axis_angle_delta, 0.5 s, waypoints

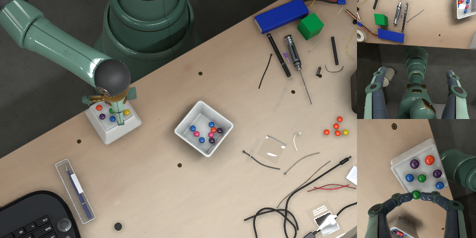R 403 -317 59, 0 0 -100, -93 38 0, 9, tips 0 -10 85, 0 9 84. L 342 17 269, 0 0 -100, 0 -100 0, 83, tips 0 50 96, 0 -49 97. Camera 778 -457 1112, -26 21 -94, 54 84 4

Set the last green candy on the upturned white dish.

right position: 0.1 0.0 -2.0; rotation: -0.69 0.69 -0.22 0.1; gripper: 0.0; thumb: 0.0 0.1 -0.1; index: 0.0 -0.2 -0.1
left position: 0.0 0.0 0.0; rotation: -0.77 -0.64 -0.02 0.1
